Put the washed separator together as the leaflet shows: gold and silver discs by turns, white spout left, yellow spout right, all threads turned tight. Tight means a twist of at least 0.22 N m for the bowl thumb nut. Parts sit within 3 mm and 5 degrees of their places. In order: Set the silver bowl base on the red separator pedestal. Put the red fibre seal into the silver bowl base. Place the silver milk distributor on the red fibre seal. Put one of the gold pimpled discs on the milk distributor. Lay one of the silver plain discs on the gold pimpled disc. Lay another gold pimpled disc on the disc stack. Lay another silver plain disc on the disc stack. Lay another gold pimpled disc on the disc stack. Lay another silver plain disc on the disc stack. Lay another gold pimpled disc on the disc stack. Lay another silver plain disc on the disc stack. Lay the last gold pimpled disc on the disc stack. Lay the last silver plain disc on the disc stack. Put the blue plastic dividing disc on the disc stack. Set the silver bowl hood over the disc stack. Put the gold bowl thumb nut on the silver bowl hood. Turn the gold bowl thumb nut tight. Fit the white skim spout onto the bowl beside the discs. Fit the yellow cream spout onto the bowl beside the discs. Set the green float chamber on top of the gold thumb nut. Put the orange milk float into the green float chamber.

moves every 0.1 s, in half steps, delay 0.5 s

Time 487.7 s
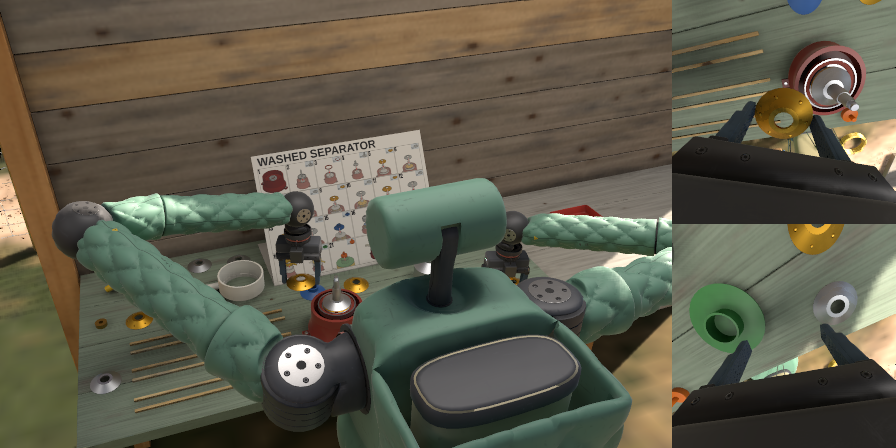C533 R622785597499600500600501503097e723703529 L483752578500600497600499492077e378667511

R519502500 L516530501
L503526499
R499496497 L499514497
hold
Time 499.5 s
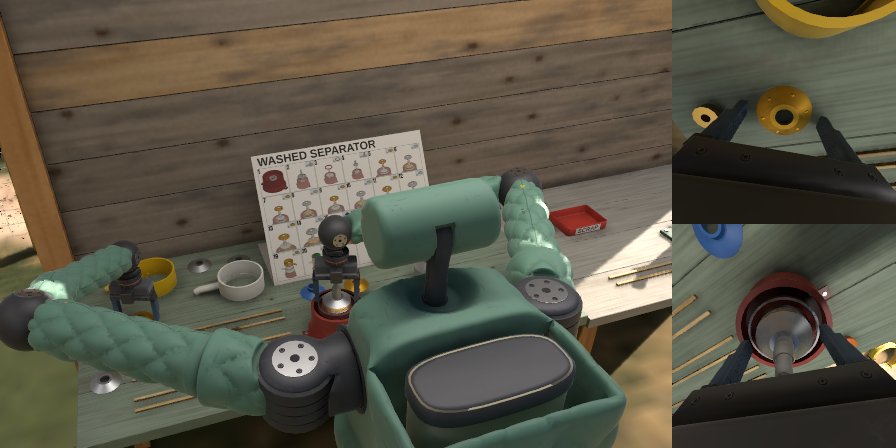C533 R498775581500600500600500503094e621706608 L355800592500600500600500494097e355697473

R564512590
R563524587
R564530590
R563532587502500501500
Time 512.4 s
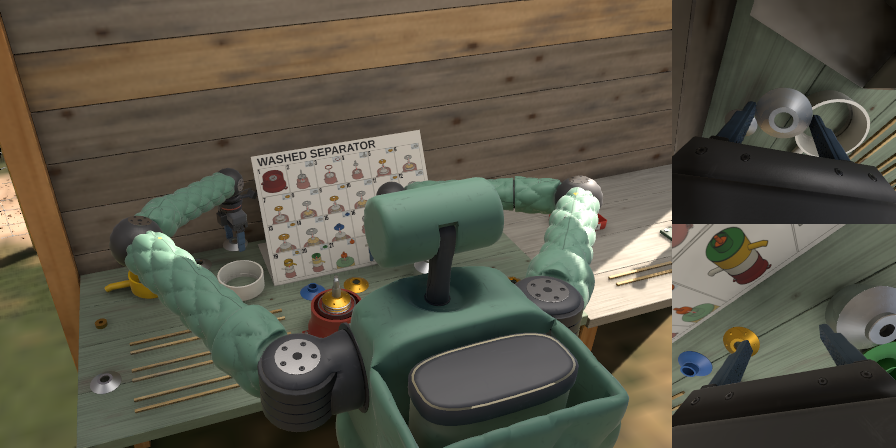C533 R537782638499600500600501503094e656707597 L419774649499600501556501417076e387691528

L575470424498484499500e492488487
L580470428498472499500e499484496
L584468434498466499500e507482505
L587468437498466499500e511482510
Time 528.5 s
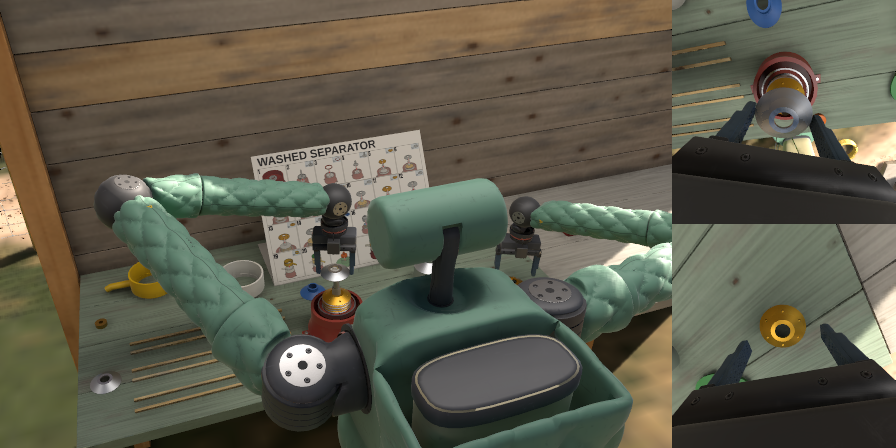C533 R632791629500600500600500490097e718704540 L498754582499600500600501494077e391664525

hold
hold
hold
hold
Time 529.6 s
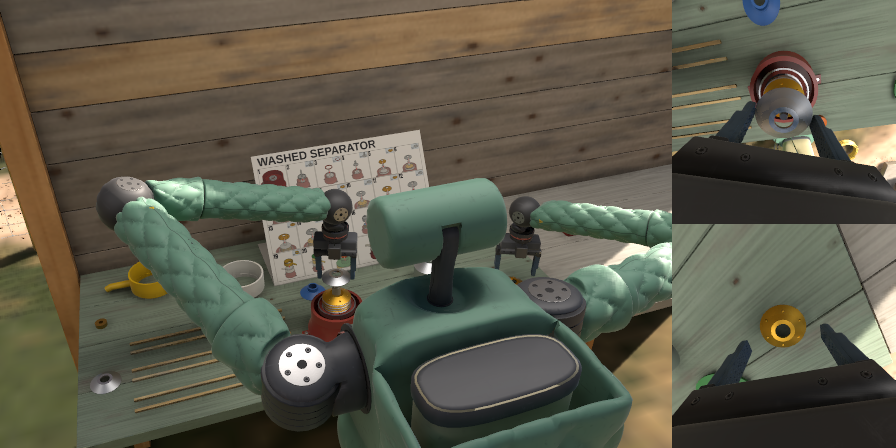C533 R632791629500600500600500490097e718705540 L498756582499600500600501494077e391665525

L498520495
L498532495
L499538497
L499542497
L499540497e511526518
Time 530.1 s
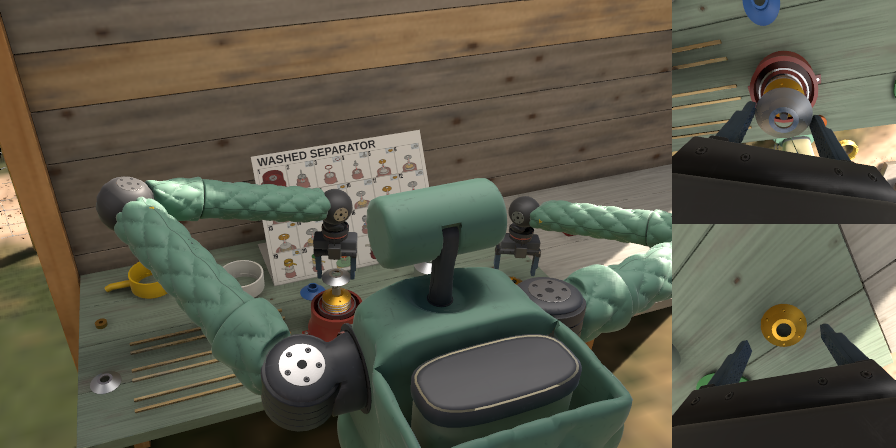C533 R631790629500600500600500490097e718705540 L498757582499600500600501494077e391666525

L499532497e511520517
L499522497e510518514
L501512498e507514511
hold
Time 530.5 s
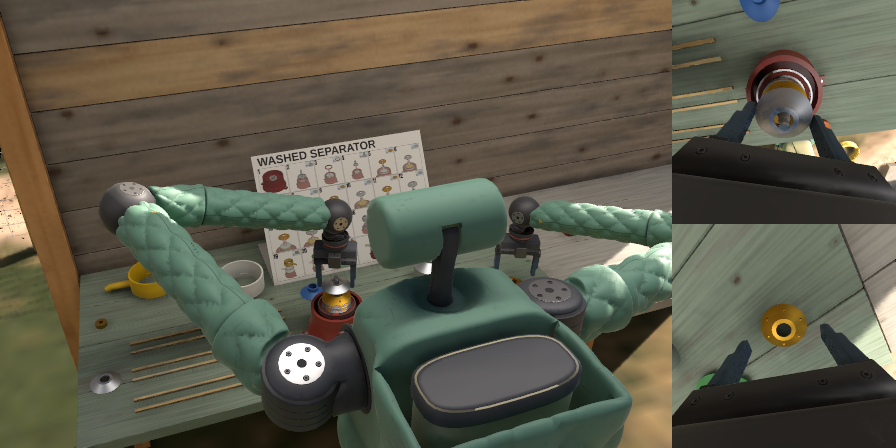C533 R631791629500600500600500490097e718705540 L498765582499600500600501494077e391671527

hold
hold
R498514499 L499496497500500500517
R496530499
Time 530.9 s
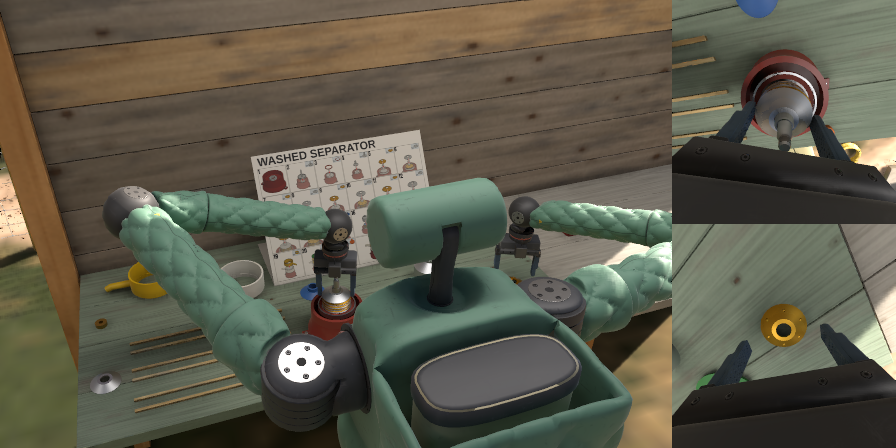C533 R632791629500600500600500490097e718704540 L498771582499600500600501494077e391673529

R497538497 L499498497
R499536497
R499528497
R499520497 L499492497
R499508497 L499470497
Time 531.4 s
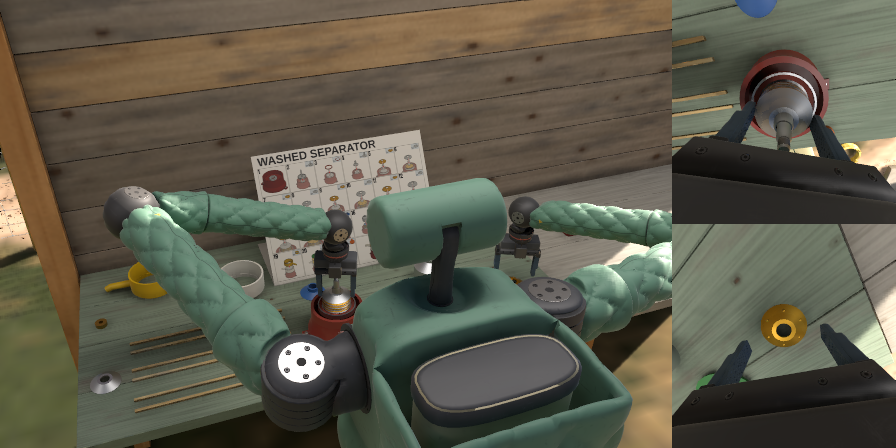C533 R631793629500600500600500490097e717705541 L498771582499600500600501494091e391673529

R499502497500500500469 L494446494
L472438478500502500500
L447450458500504500500e458478445
L425474442500508500500e439490426
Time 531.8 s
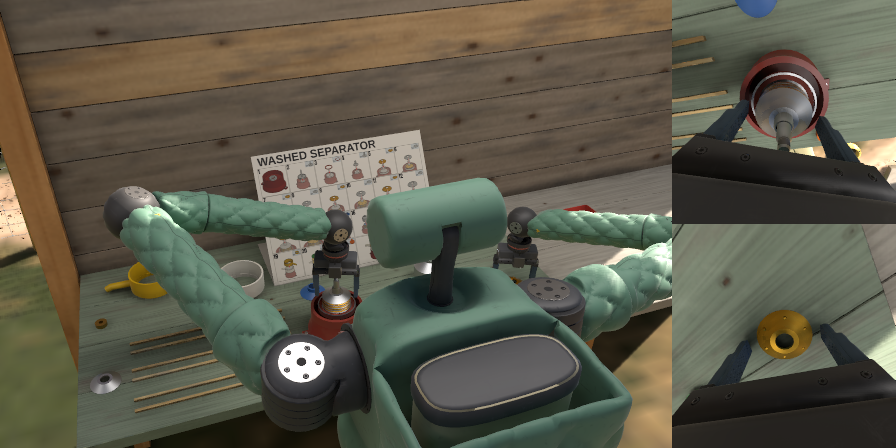C533 R631801629500600500600500490097e716706543 L498771582499600500600501494094e391673529

L414498436500510500503e435510420
L407514438500510500500e434522416
L407520445500510500500e440524416
L405520450500510500500e443530413
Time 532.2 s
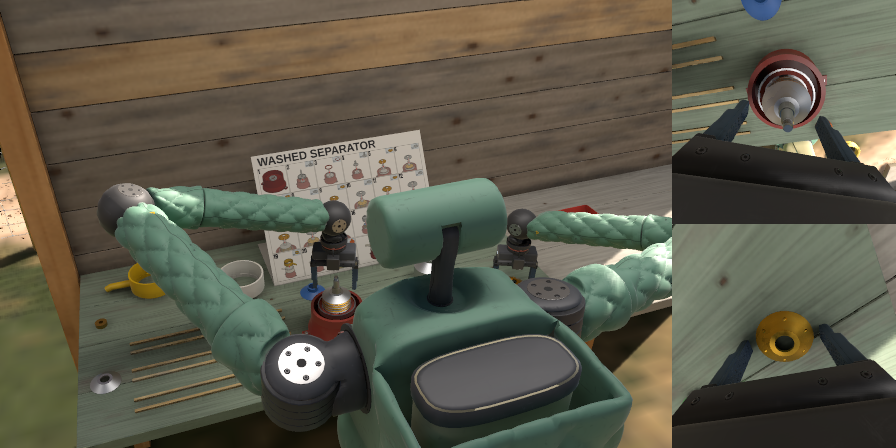C533 R631801629500600500600500490075e716706543 L494761579499600500600501493094e386668521

R501498498 L402520453497510501500e445530409
R497480497 L398520458499512502500e452530407
R487456494 L397522462500512500500e454532401
R463436485 L398520465500510500500e462530407
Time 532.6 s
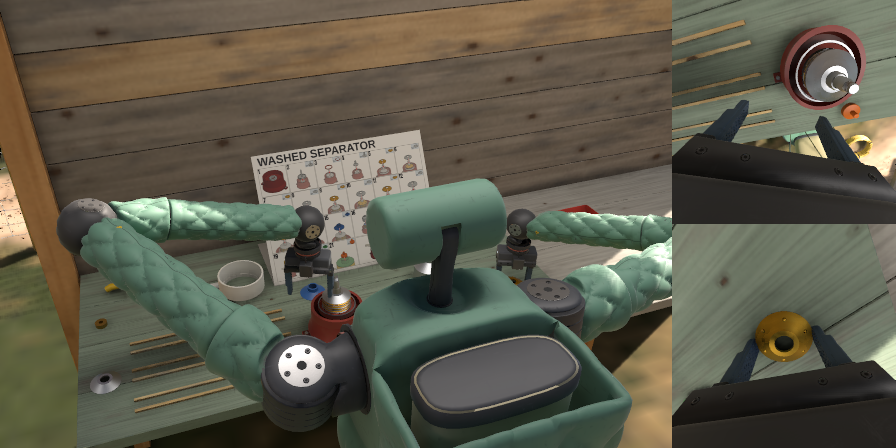C533 R631801629500600500600500490075e716707543 L476761567500600501599500486097e371670501

R439430475500498500500 L395520466500510500500e466528403
R419436470 L394520470500510500500e473528408
R412446467500498500500 L396522470499510502500e477530414
R406454465499496502500 L395522472499510502500e481530415
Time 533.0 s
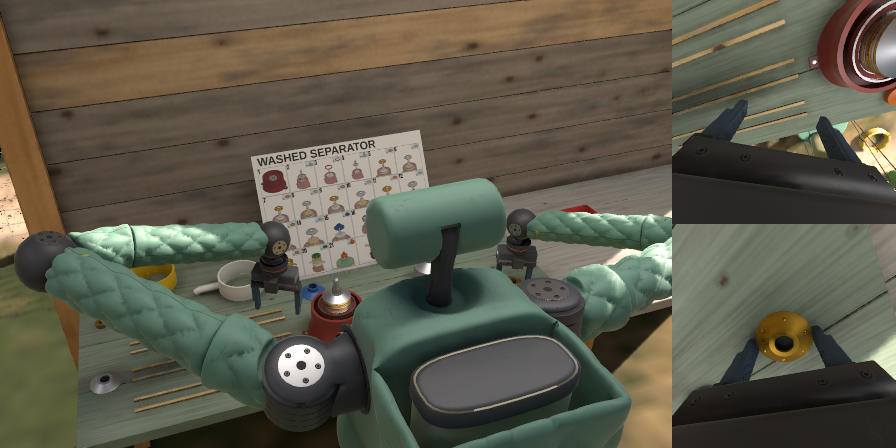C533 R630797628500600500599500490075e716706542 L453767557500600500597500477097e359676479

R404458465 L395522472499510502500e486528419
R402462464500498500500 L395520474500510500500e490528420
R403462462500498500500 L395520474502510501500e494528426
R401462462500496500500 L395520474501510503500e496526433
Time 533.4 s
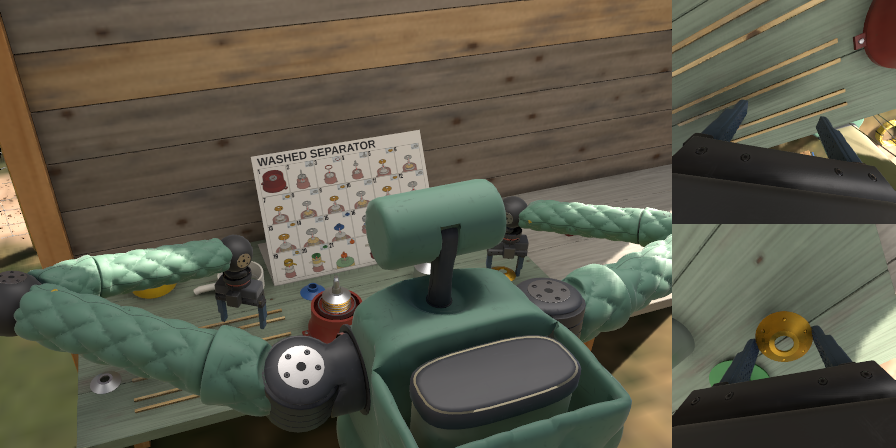C533 R615784623500600501600500491075e714705547 L430772550500600500595500469097e352683457

R400462463 L395520472499510502500e498522438
R402466464500498500500e435492571 L395520474500510500500e502520450
R405466463499496502500e434490568 L398520477500510500500e501522449
R406464465e430490567 L398518477501510503500e502530458
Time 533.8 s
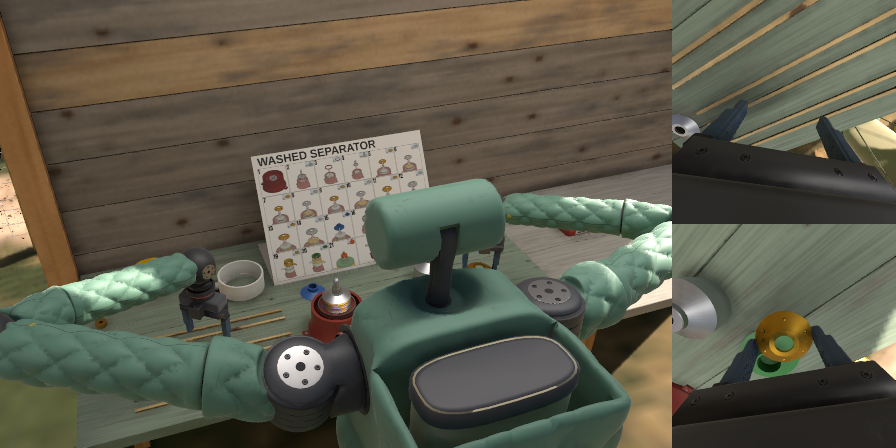C533 R597778616500600500600500493075e706704558 L411776546500600500593500463097e350689437

R407466464500498500500e423494569 L398520475501510503500
R407466464500498500500e420490566 L398520475499510502500
R406464465499496502500e415488564 L402518477500510500500
R406464465e409484562 L412514480500510500500
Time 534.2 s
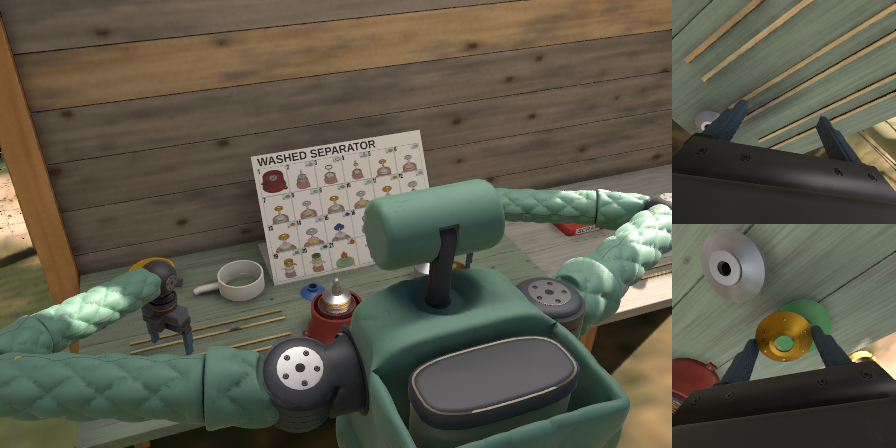C533 R576770609500600501600500495075e694702571 L388781541500600500590500456097e350694423

R407466464500498500500 L427512483501508503500
R408466466500498500500 L446508485
R406464465499496502500 L463504489499502502500
R407464464 L481500493
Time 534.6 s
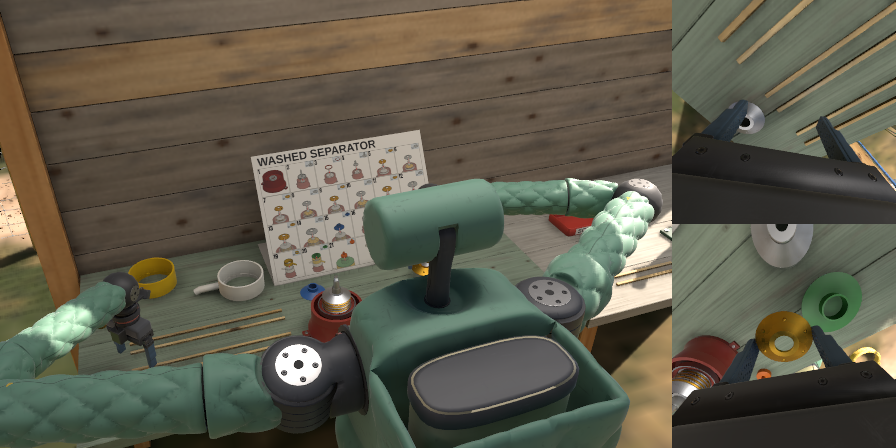C533 R555763601500600501600500497075e678699585 L366786536500600500586500449097e351699413

R405466463500498500500e393482546
R405472463500498500500e384480540
R408478466500496500500e391488534
R414486466e399496529
